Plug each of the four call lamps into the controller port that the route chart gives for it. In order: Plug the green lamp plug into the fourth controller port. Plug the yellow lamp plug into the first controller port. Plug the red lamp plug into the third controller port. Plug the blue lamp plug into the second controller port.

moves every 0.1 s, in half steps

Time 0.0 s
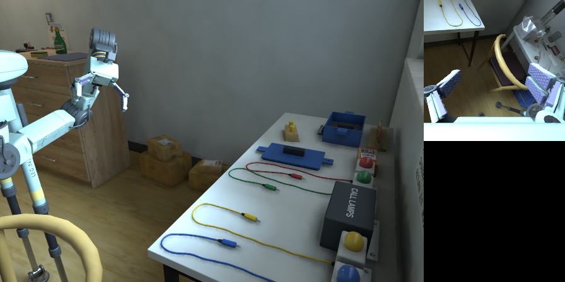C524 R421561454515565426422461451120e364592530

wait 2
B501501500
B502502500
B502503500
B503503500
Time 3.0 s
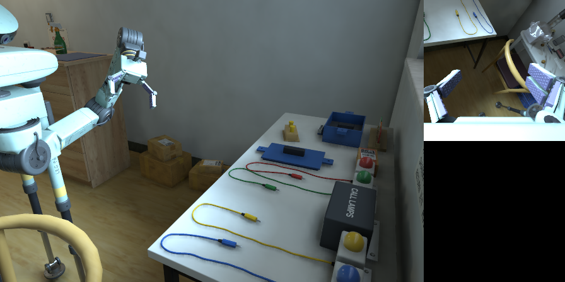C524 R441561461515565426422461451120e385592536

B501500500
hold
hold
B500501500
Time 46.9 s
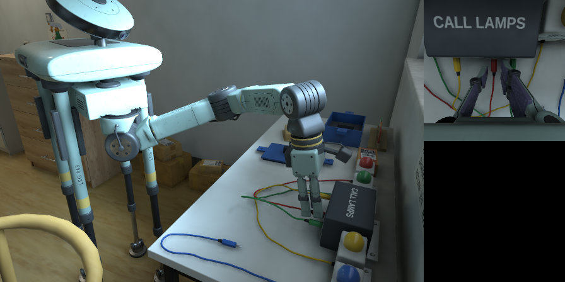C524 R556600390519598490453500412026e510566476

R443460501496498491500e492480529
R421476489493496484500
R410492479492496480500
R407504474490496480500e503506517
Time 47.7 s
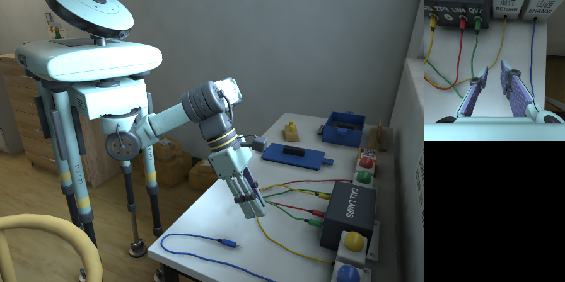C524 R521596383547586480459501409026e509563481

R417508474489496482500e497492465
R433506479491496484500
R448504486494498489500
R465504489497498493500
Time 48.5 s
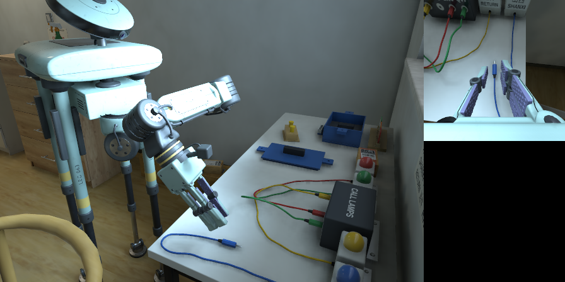C524 R503598377559577476462500407026e507558472

hold
R502506498502502509500
R504510499507502516500
R507514497510500522500
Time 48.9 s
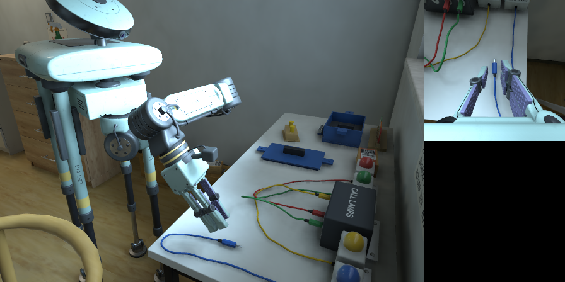C524 R503599377553582478461500408026e508560472

R507516497511500527500
R507518497513500529500
R507518497513500529500
R507518497511502529500
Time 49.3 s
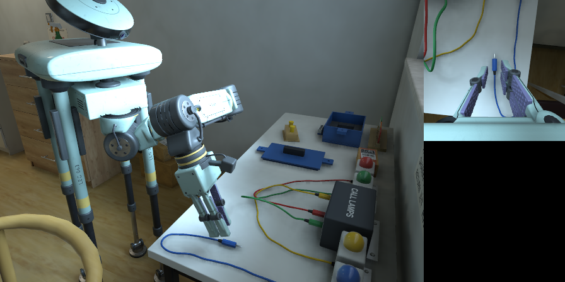C524 R505603376534593486461500408026e509565469

R509518498511502527500
R507520497508500522500
R502526498507500516500
R502528500504500509500
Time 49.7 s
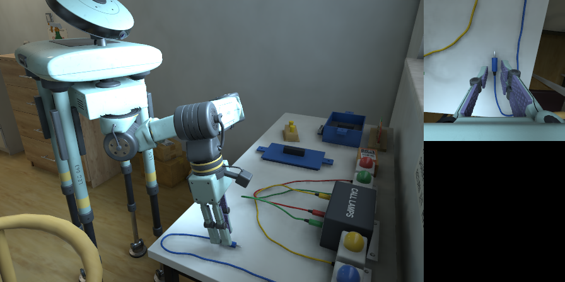C524 R506608376519598492461500408026e511570467

R502526498
R500514500
hold
hold
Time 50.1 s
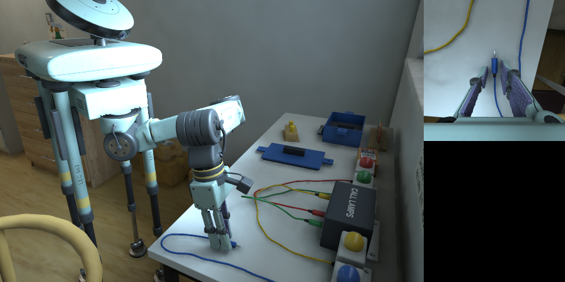C524 R506610376519598492461500408026e512571467

hold
R500500500500500500474
hold
hold
hold
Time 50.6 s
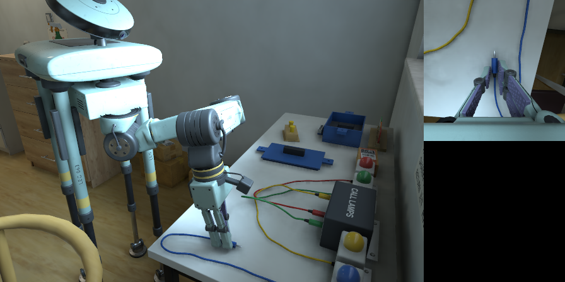C524 R506610376519598492461500408012e512571467

hold
hold
hold
hold
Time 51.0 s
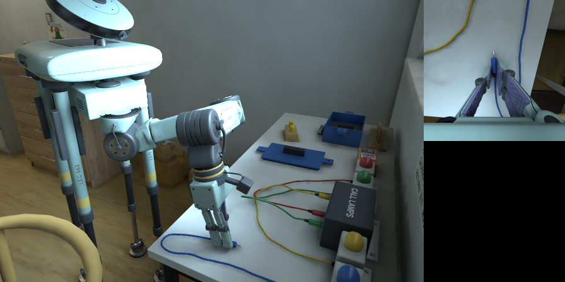C524 R506610376519598492461500408011e512571467

R504486501
R508458502
R517432507
R533420517500502500500
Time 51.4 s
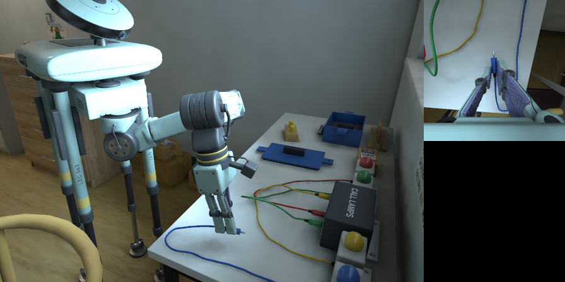C524 R509600377519598492461500408011e510568467

R554434529500504500500
R574456541500506500500e501496535
R584478549500508498500e506510542
R588490552500508498500
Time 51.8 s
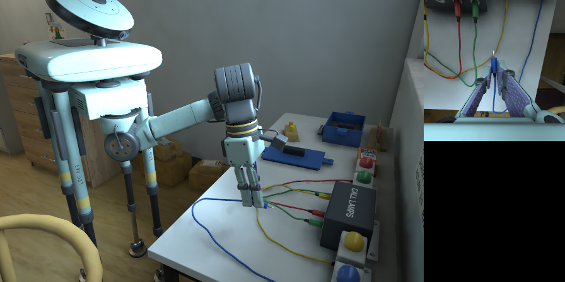C524 R525592386518598491456500410011e510566474

R584498553500508500500
R583504557
R582512561500502498500
R576518559500502498500
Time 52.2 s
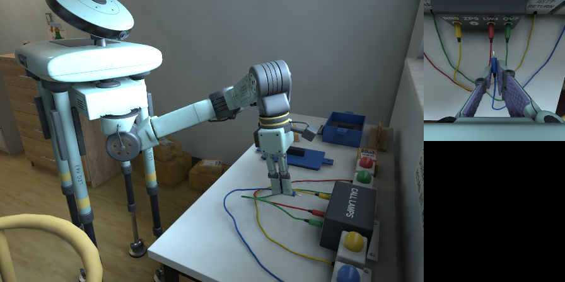C524 R543593399518598490453500412011e511569484

R567530545
R555544523
R544544504
R532528492
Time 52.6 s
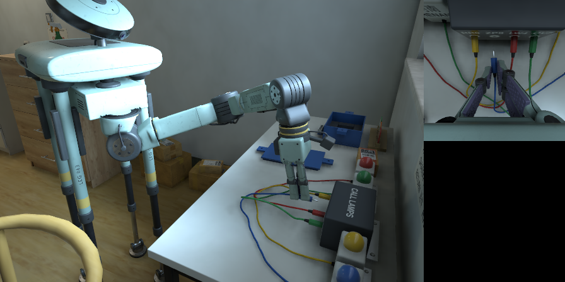C524 R554601403518598490453500412011e512574488

R523512488
R514504492
R507500497
hold
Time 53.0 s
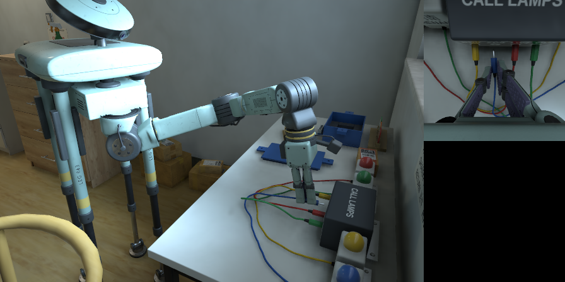C524 R557602402518598490453500412011e513574486

hold
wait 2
R503500496500502500500
R505500495500506500500
R507500495500508500500
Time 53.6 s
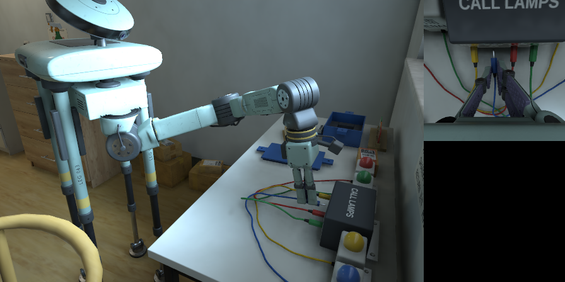C524 R558602401518598490450500413011e513575485

R509500496500506500500
R511500494
R512500492
R514500492
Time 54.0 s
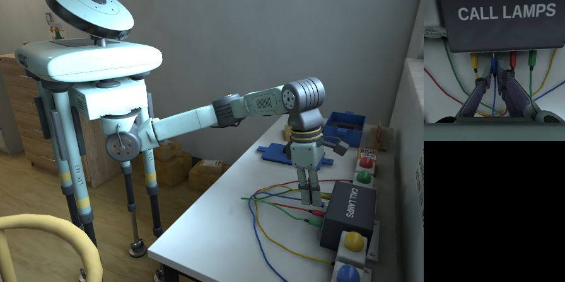C524 R560602400518598489448500414011e513575483

R516500493
R518500491
R518500491
R514502492
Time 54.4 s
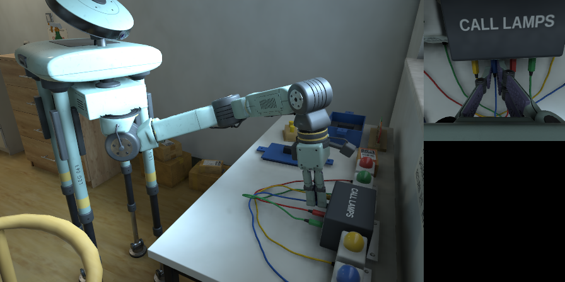C524 R562602398517598490448500415011e513574479

hold
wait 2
R502502498
R498502502
hold
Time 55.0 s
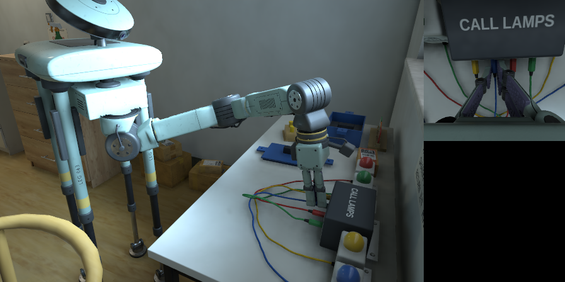C524 R562602398518598489448500414011e513574480

R498500502
hold
hold
R498500502500500502515
hold
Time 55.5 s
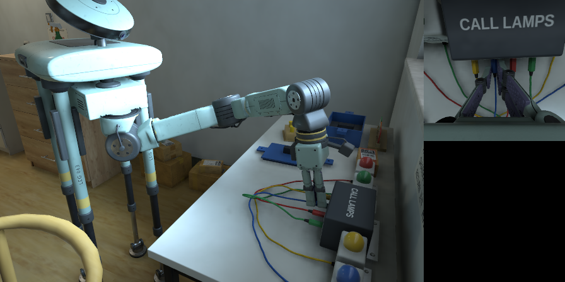C524 R562602399518598489448500414013e513574481

hold
hold
hold
hold
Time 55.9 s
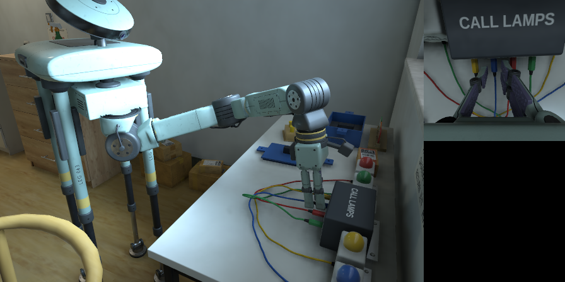C524 R562602399517598489448499414026e513574481

R493488503
R482464511500500498500
R466446518497500493500
R448444525491498484500e491484557
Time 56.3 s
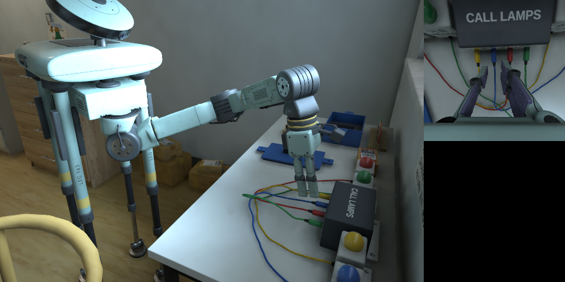C524 R556594401521597487448500414026e512571484

R442454527488498477500
R442462527485498475500
R442470526485496475500
R442472526485496475500
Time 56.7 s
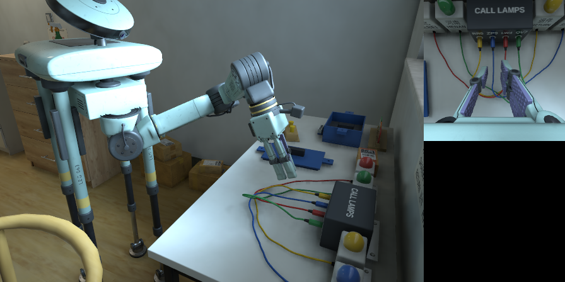C524 R543586407541589478451501413026e508570501

R447472522486498475500
R453474522488498479500
R462482515489498484500
R473488511492498488500
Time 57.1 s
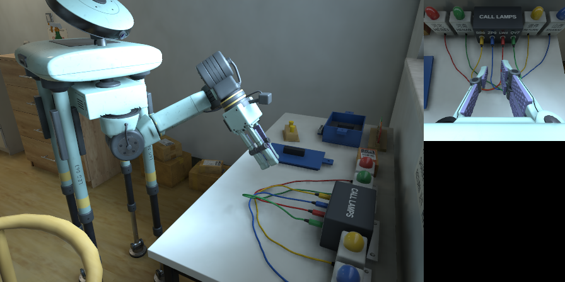C524 R534581412554579471452500412026e504569512

R484492507495500493500
R491496504498500498500
hold
hold
R500498500500500500500
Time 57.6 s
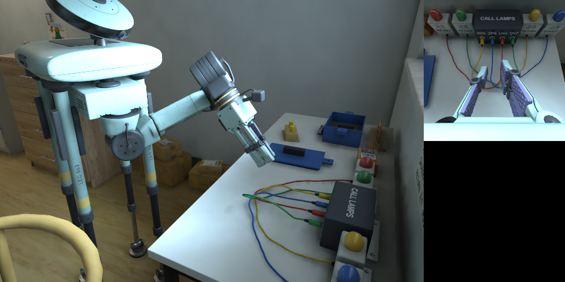C524 R532580412556577470453500412026e503569514

hold
R500500500
hold
hold
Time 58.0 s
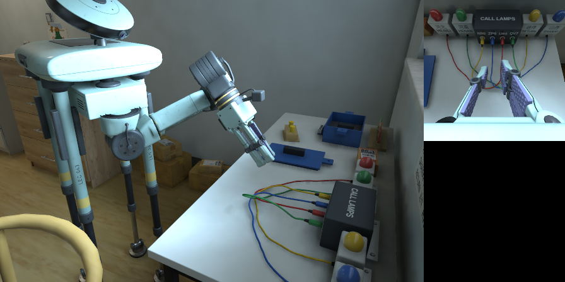C524 R532580412556577470453500412026e503569514

hold
hold
hold
hold
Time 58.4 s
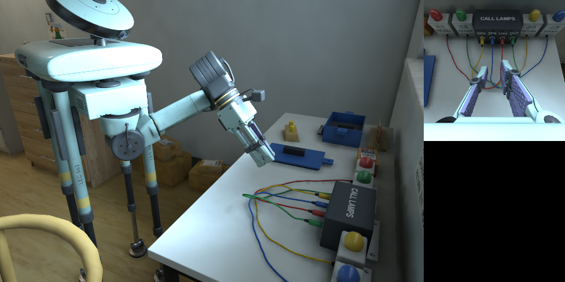C524 R532580412556577470453500412026e503569514

done
